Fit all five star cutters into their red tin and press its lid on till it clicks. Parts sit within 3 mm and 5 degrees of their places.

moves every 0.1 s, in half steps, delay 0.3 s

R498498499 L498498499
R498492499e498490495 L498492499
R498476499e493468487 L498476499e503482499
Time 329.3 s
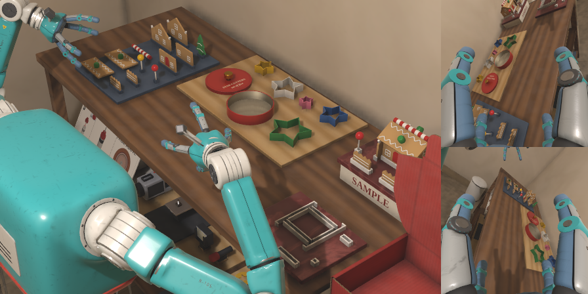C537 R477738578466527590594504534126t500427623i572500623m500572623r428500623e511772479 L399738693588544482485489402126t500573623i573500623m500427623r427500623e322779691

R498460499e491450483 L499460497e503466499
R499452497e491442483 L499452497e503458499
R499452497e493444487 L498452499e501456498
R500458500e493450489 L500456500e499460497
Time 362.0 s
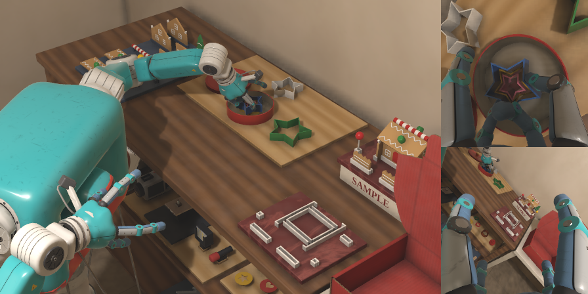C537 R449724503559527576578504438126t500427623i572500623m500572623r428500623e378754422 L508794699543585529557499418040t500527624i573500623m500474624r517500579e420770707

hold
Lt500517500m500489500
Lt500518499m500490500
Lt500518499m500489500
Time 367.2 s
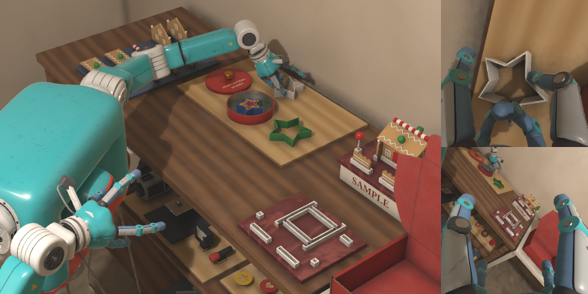C537 R449724503559527576578504438126t500427623i572500623m500572623r428500623e378754422 L536797727551586504507501400051t500532623i573500623m500468623r517500579e440763706

L497476501
L497454501e501486503
L494444494500496500500
L488446489498490499500
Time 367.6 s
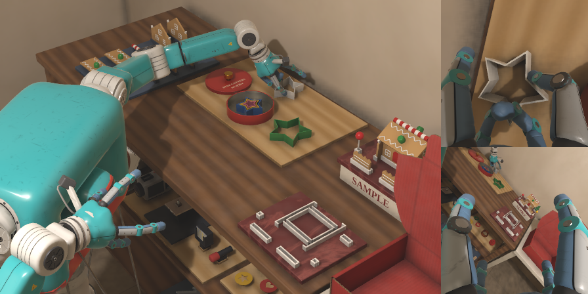C537 R449724503559527576578504438126t500427623i572500623m500572623r428500623e378754422 L536797727551586504507501400051t500532623i573500623m500468623r517500579e440763706

L474464474497482501500
L459482459499476502500
L449494448498472499500
L444500445498468499500e452526503
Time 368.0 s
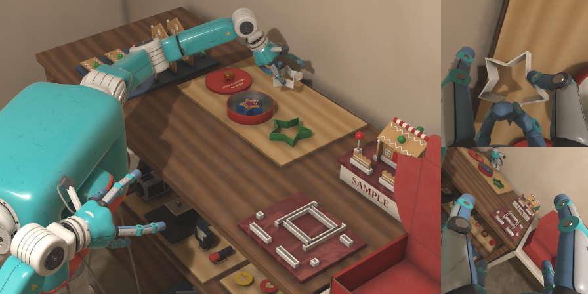C537 R449724503559527576578504438126t500427623i572500623m500572623r428500623e378754422 L534786725551586506513500401051t500532623i573500623m500468623r517500579e439759707

L445502443497466501500
L446502442497466501500
L444504441498468499500
L443506442498472499500
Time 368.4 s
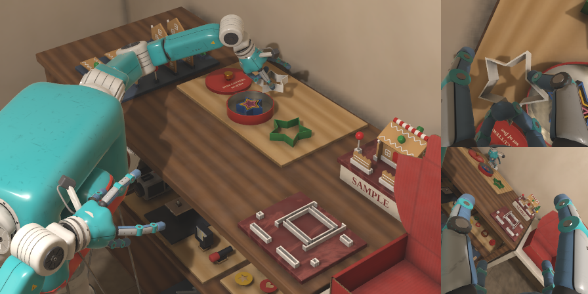C537 R449724503559527576579504438126t500427623i572500623m500572623r428500623e378754421 L523785714548586517535499406051t500532623i573500623m500468623r517500579e429761709

L455508454497480501500
L471508470499490502500
L486504485
hold
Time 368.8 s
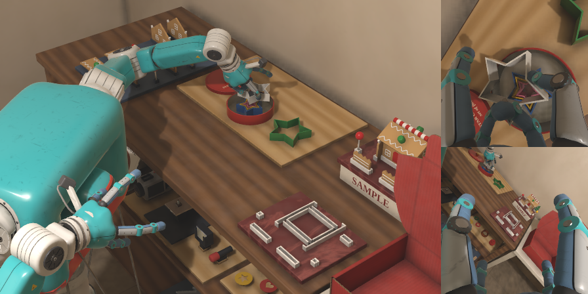C537 R449724503559527576578504438126t500427623i572500623m500572623r428500623e378754421 L511786702544586526555498416051t500532623i573500623m500468623r517500579e423765709

hold
hold
hold
L501504498
L501514498501500498500
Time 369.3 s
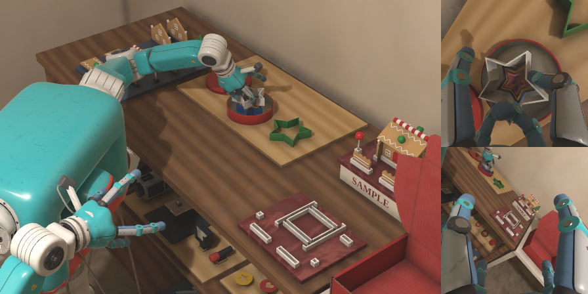C537 R449724503559527576578504438126t500427623i572500623m500572623r428500623e378754421 L508788699543586527557498418051t500532623i573500623m500468623r517500579e421766708

L501518498503500499500
L500520500
L500520500
L499520502
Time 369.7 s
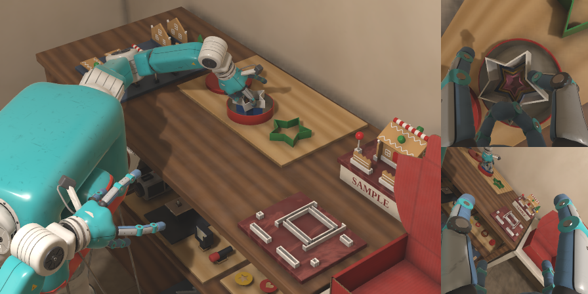C537 R449724503559527576578504438126t500427623i572500623m500572623r428500623e378754422 L508790699543586528557498418051t500532623i573500623m500468623r517500579e421766708

L497518501
L497514501
hold
L500502500
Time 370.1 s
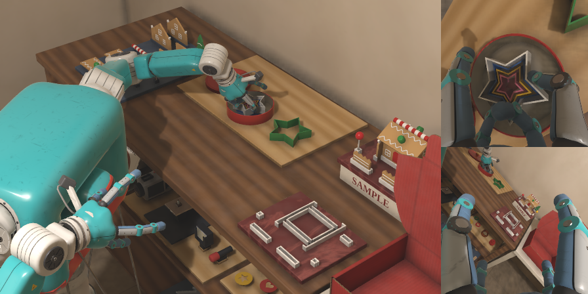C537 R449724503559527576578504438126t500427623i572500623m500572623r428500623e378754421 L508795699543586528557499418051t500532623i573500623m500468623r517500579e420768708

hold
hold
Lt500510500m500490500
Lt500521499m500488500
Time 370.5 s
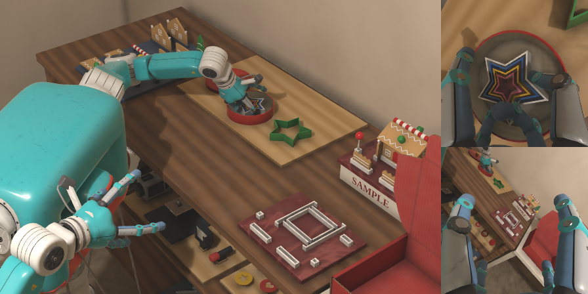C537 R449724503559527576578504438126t500427623i572500623m500572623r428500623e378754421 L508796699543586528557499418051t500532623i573500623m500468623r517500579e419769707

Lt500523499m500487500
Lm500490500
Lt500501500m500497500
Lt500494500m500501500
Lt500492500
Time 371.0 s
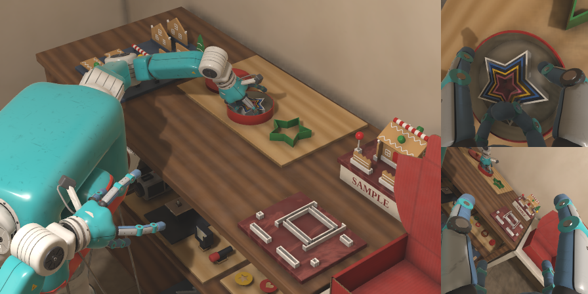C537 R449724503559527576578504438126t500427623i572500623m500572623r428500623e378754421 L508796699543586528557499418081t500552623i573500623m500457623r517500579e419769707

Lt500495500
hold
hold
L500474500
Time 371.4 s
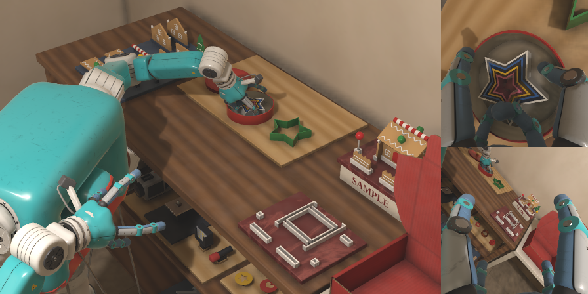C537 R449724503559527576578504438126t500427623i572500623m500572623r428500623e378754421 L508796699543586528557499418078t500548623i573500623m500456623r517500579e419769707

L501452498e514488503
L510448487501502498500
L520458477500508500500
L532476468500520500500
L538492462502532501500
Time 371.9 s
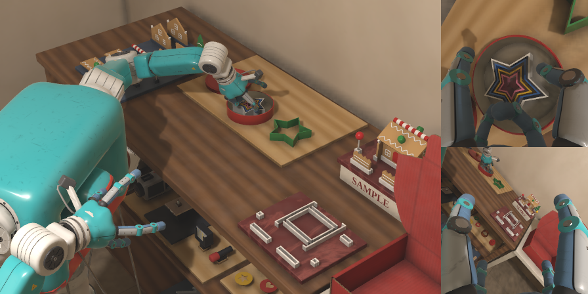C537 R449724503559527576578504438126t500427623i572500623m500572623r428500623e378754421 L508792698543586528557499418076t500547623i573500623m500457623r517500579e421767708

L536500461501538503500
L532502463499538502500
L530500467500536500500
L530500467500536500500
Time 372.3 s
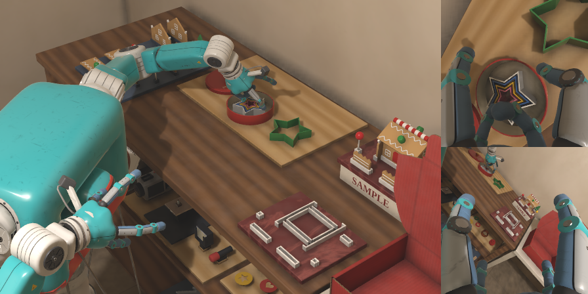C537 R449724503559527576578504438126t500427623i572500623m500572623r428500623e378754422 L515786691546586522544499410076t500547623i573500623m500457623r517500579e428764708

L530500467499538502500
L532502468499538502500
L533502466499536502500
L535500462500536500500
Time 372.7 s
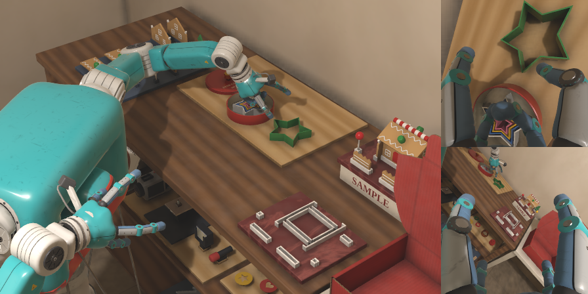C537 R449724503559527576578504438126t500427623i572500623m500572623r428500623e378754422 L522787683550586509517500402076t500547623i573500623m500457623r517500579e433761708

L533500466500530500500
L527500472500522500500
L514498483500512500500
L503496495500504500500
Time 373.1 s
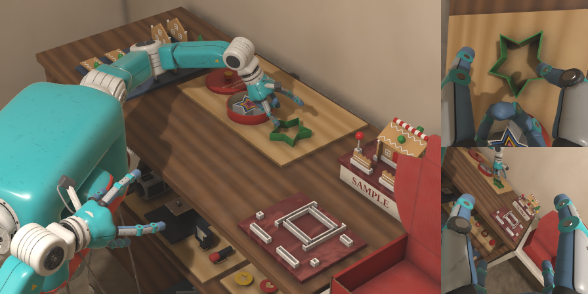C537 R449724503559527576578504438126t500427623i572500623m500572623r428500623e378754422 L530788675549587495489500401076t500547623i573500623m500457623r517500579e440759707

L498498499
hold
L500500500
L500512500
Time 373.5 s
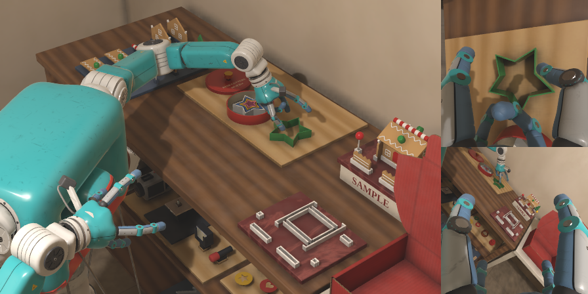C537 R449724503559527576578504438126t500427623i572500623m500572623r428500623e378754422 L534788671548587490478500402076t500547623i573500623m500457623r517500579e444758706

L499524502
L499530502
L499530502499498502500
L500524500e498520495
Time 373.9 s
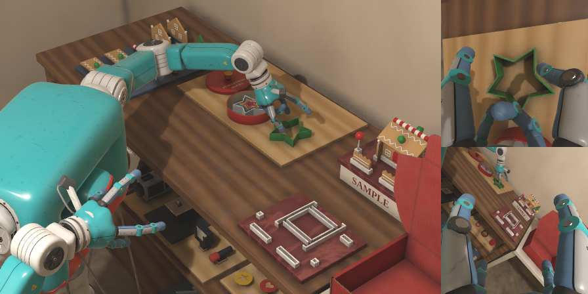C537 R449724503559527576578504438126t500427623i572500623m500572623r428500623e378754422 L534790671548587489478500402076t500547623i573500623m500457623r517500579e444759706

L500518500
hold
L497500501
hold
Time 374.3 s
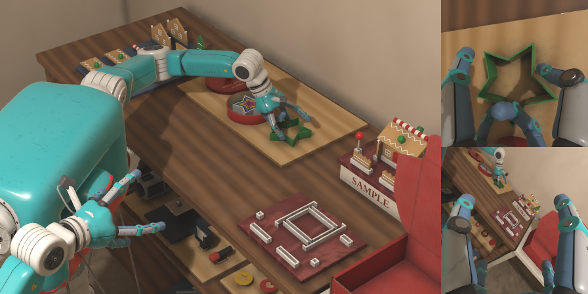C537 R449724503559527576578504438126t500427623i572500623m500572623r428500623e377754422 L534796671547588490479499402076t500547623i573500623m500457623r517500579e443762705

hold
Lt500490500m500507500
hold
hold
hold
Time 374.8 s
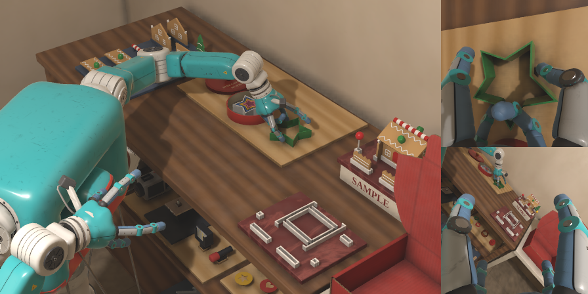C537 R449724503559527576578504438126t500427623i572500623m500572623r428500623e377754422 L534797671547588490479500402076t500546623i573500623m500457623r517500579e443763705

Lt500496500m500504500
Lt500495500m500506500
Lt500493500m500508500
Lt500493500m500509499
Lt500492499m500511498
Lm500512497
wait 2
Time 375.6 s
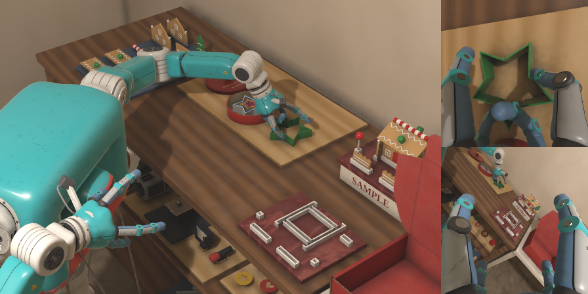C537 R449724503559527576578504438126t500427623i572500623m500572623r428500623e377754422 L534797671547587490479500402061t500536624i573500623m500462624r517500579e443763705

L500476500
L499452502500498500500
L494440506500490500500
L485444514500480500500
L474464526500472500500
L464486535500468500500
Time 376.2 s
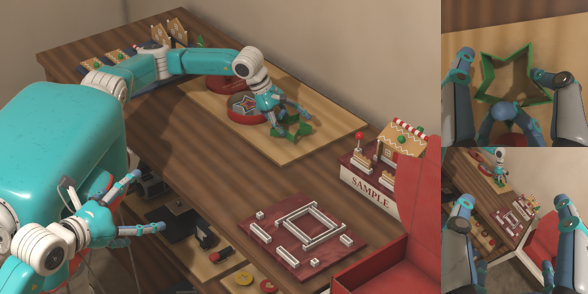C537 R449724503559527576578504438126t500427623i572500623m500572623r428500623e377754422 L534792671547588490480499402061t500536624i573500623m500462623r517500579e444761705

L462496538500466500500
L462500538500464500500
L464502535500464500500e473516503
L464500535502464501500e476516502
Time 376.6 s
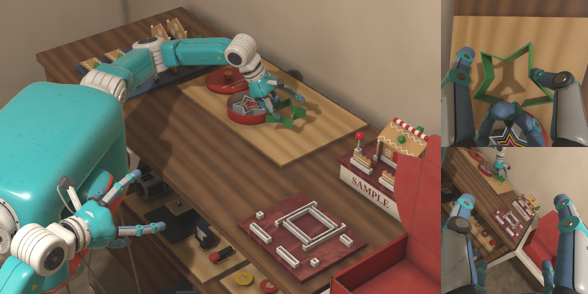C537 R449724503559527576578504438126t500427623i572500623m500572623r428500623e377754422 L529785676548587499499499400061t500536624i573500623m500462623r517500579e440757707

L465500538502464501500
L465500538500464500500
L460504539500464500500
L459506541500466500500
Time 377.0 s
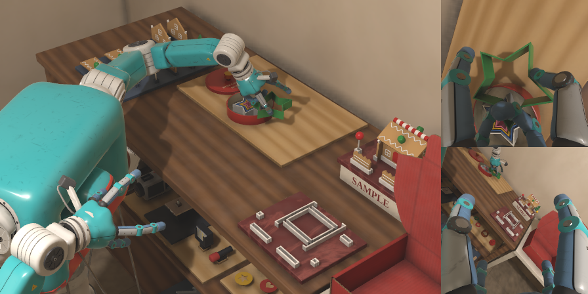C537 R449724503559527576579504438126t500427623i572500623m500572623r428500623e378754422 L520785685547588512526499404061t500536624i573500623m500462623r517500579e433760708

L462508538500474500500
L472506530502484501500
L484504516
hold
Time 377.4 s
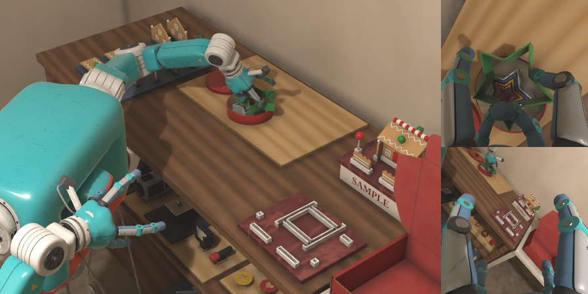C537 R449724503559527576578504438126t500427623i572500623m500572623r428500623e378754422 L512786694542587524551499414061t500536624i573500623m500462623r517500579e427763709

L500498500500500500500
hold
hold
hold
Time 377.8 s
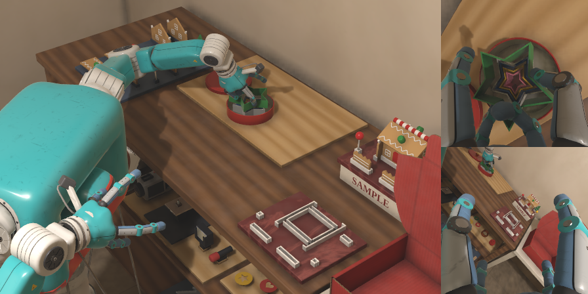C537 R449724503559527576578504438126t500427623i572500623m500572623r428500623e377754422 L508788698540587528557500418061t500536624i573500623m500462623r517500579e423764709

L498504499500500496500
L498512499499500493500
L498518499
L498520499501502498500
L500520500
L499518502
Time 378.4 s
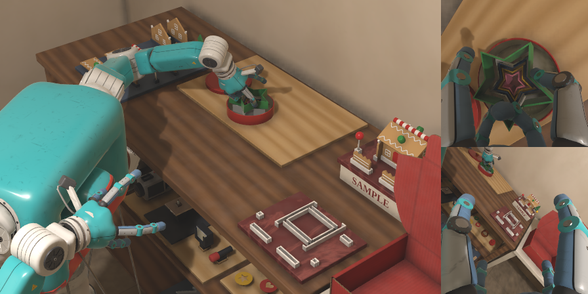C537 R449724503559527576578504438126t500427623i572500623m500572623r428500623e377754422 L508789698542586528558498418061t500536624i573500623m500462623r517500579e421766708

L499516502
L497514501
hold
L500500500
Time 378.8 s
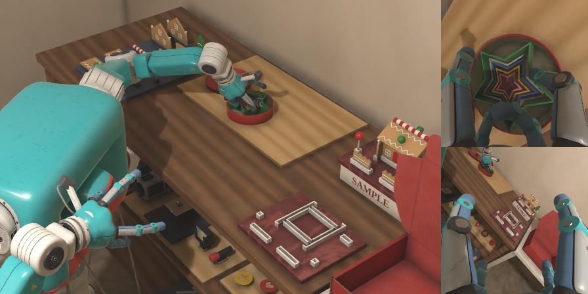C537 R449724503559527576578504438126t500427623i572500623m500572623r428500623e377754422 L508794698543586528557498418061t500536624i573500623m500462623r517500579e420768708

L500498500
hold
Lt500511500m500496500
Lt500520498m500493500
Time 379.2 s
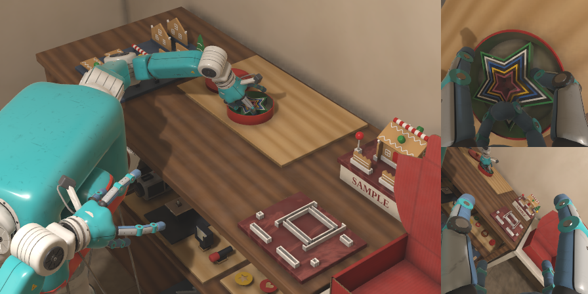C537 R449724503559527576578504438126t500427623i572500623m500572623r428500623e377754422 L508796698543586528557498418061t500536624i573500623m500462623r517500579e419768708

Lt500522498m500490500
Lt500511498m500495500
Lt500496500m500501500
Lt500485501
Lt500485501m500504500
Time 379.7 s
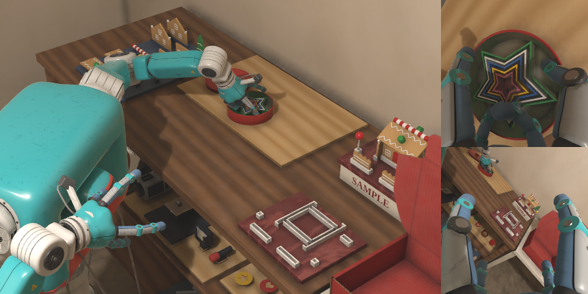C537 R449724503559527576578504438126t500427623i572500623m500572623r428500623e377754422 L508796698543586528557498418086t500556623i573500623m500456624r517500579e419768708

Lt500490500m500502500
hold
hold
hold
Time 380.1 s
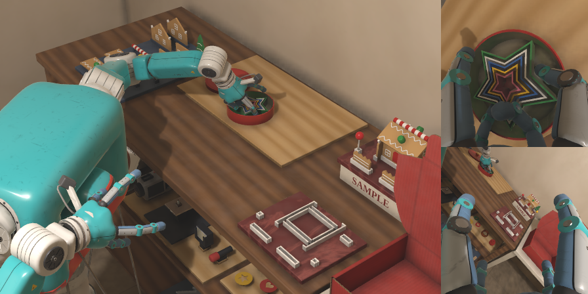C537 R449724503559527576578504438126t500427623i572500623m500572623r428500623e377754422 L508796698543586528557498418071t500543623i573500623m500458623r517500579e419768708

L500476500
L498456503
L496448511
L492454526501502498500
L484472548504508493500
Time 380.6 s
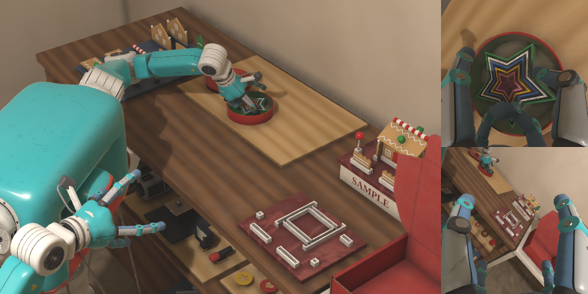C537 R449724503559527576578504438126t500427623i572500623m500572623r428500623e377754422 L508793698543586528557498418068t500540623i573500623m500458624r517500579e420768708

L478490568506514485500
L474500582509518480500
L472504590512520479500
L472506590513522477500e428536473
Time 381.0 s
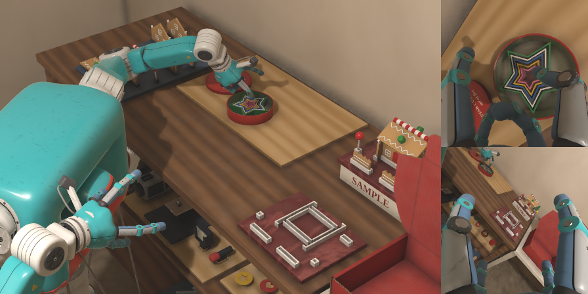C537 R449724503559527576578504438126t500427623i572500623m500572623r428500623e377754422 L506785706547584527553497415068t500540623i573500623m500458624r517500579e416765709

L472506590513522477500e442534472
L472504590512520479500
L473504584511518481500
L480504564508514486500
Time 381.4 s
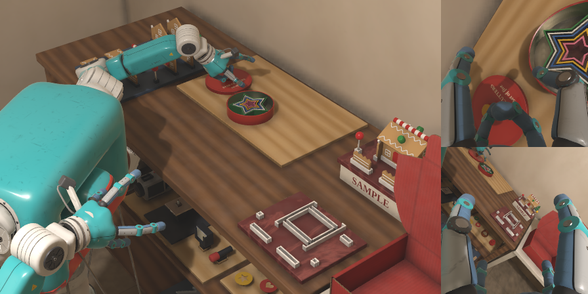C537 R449724503559527576579504438126t500427623i572500623m500572623r428500623e378754422 L500786725564572525539497408068t500540623i573500623m500458624r517500579e400772704

L487502543505508491500
L494498519
L497498505
hold
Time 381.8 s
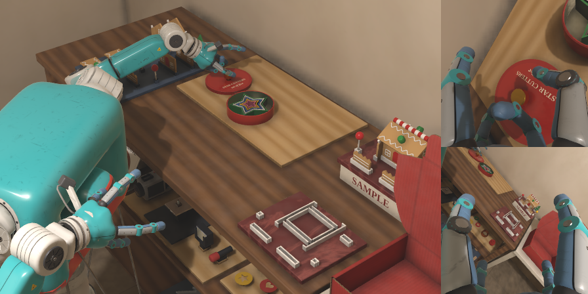C537 R449724503559527576578504438126t500427623i572500623m500572623r428500623e378754421 L495787742575562521527499404068t500540623i573500623m500458624r517500579e393775701

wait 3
L501498498
hold
L501498498
hold
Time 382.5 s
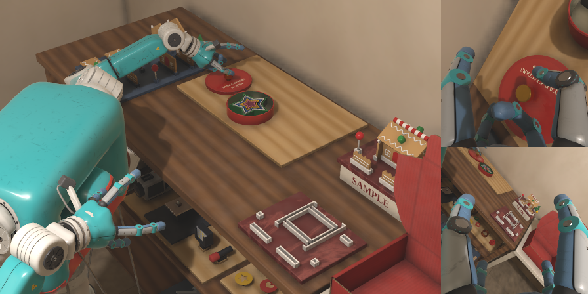C537 R449724503559527576578504438126t500427623i572500623m500572623r428500623e377754422 L495787743576561521527500404068t500540623i573500623m500458624r517500579e392776700

hold
hold
L500512500
L500524500
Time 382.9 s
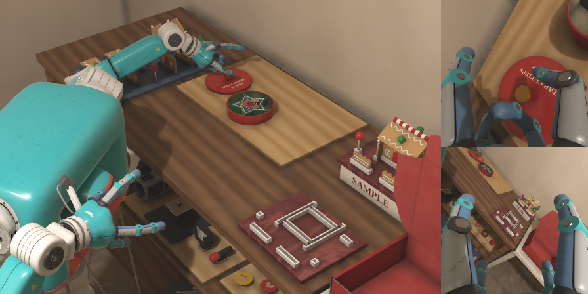C537 R449724503559527576578504438126t500427623i572500623m500572623r428500623e378754422 L495787743576561521527500404068t500540623i573500623m500458624r517500579e392776700

L499528502502502501500
L501526503
L500522500
L500516500
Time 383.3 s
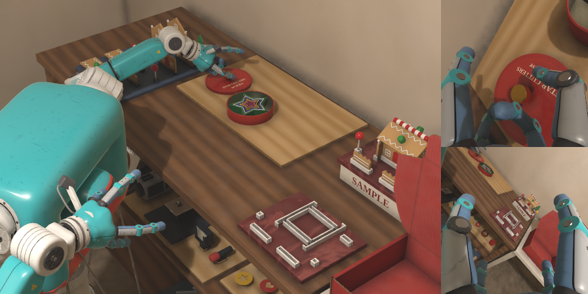C537 R449724503559527576578504438126t500427623i572500623m500572623r428500623e378754422 L495791743576562521526500404068t500540623i573500623m500458624r517500579e392777700

L499508502
hold
hold
hold
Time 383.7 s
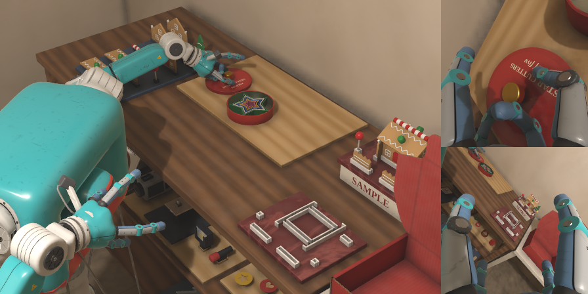C537 R449724503559527576578504438126t500427623i572500623m500572623r428500623e378754422 L495796743576562521526500403068t500540623i573500623m500458624r517500579e392779699

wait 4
Lt500484500m500511500
Lt500486502m500507502
Lt500486501m500507502
Lt500487499m500508501
Lt500490499m500510500
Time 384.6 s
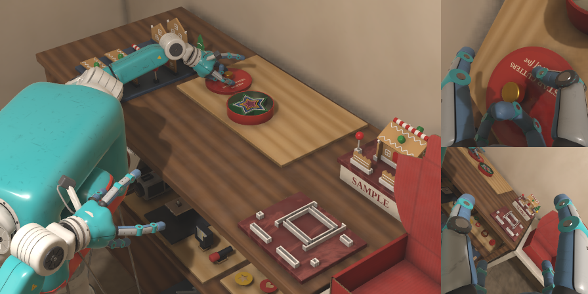C537 R449724503559527576578504438126t500427623i572500623m500572623r428500623e378754422 L495796743576562521526500403064t500538623i573500623m500460624r517500579e392779699

Lm500511499
Lt500496499m500511499
Lt500495499m500511498
Lt500495498m500509498
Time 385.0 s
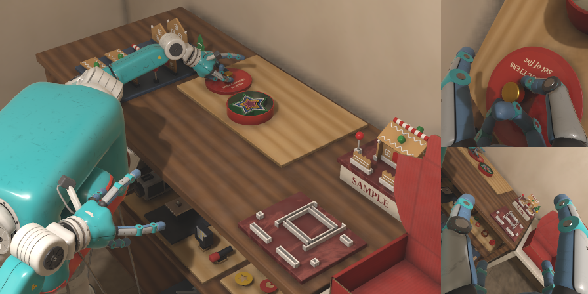C537 R449724503559527576578504438126t500427623i572500623m500572623r428500623e378754422 L495796743576562521526500403036t500520624i573500623m500470625r517500579e392779699

Lt500495498m500510498
Lm500511497
Lt500496498
L500492500t500497498
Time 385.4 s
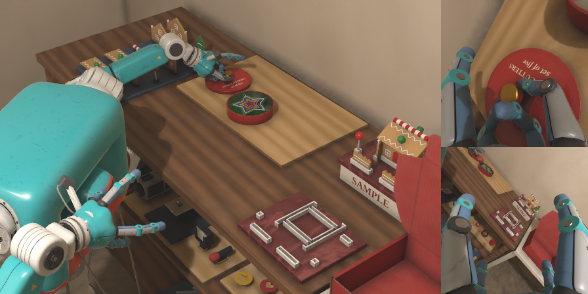C537 R449724503559527576578504438126t500427623i572500623m500572623r428500623e378754422 L495796743576562521526500403024t500516623i573500623m500479624r517500579e392779699

L500474500
L500452500
L501442494
L504442484
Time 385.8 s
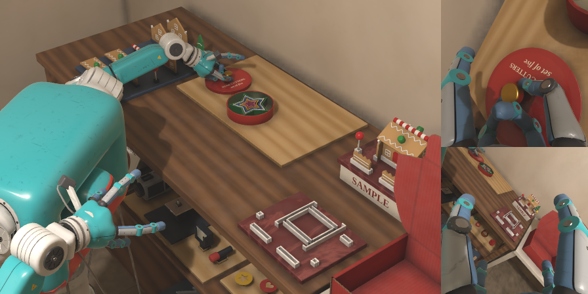C537 R449724503559527576578504438126t500427623i572500623m500572623r428500623e378754422 L495796743576562521526500403023t500517623i573500623m500481625r517500579e392779699

L512460463
L522480441e505508498
L527496423
L531502412498500499500
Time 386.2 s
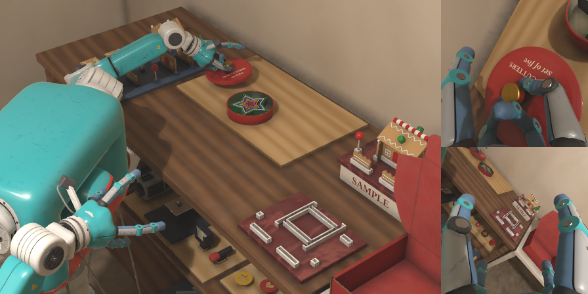C537 R449724503559527576578504438126t500427623i572500623m500572623r428500623e378754422 L495785742576562520526500403023t500518623i573500623m500482625r517500579e392774701

L532504410
L531506416
L523506435
L515506458
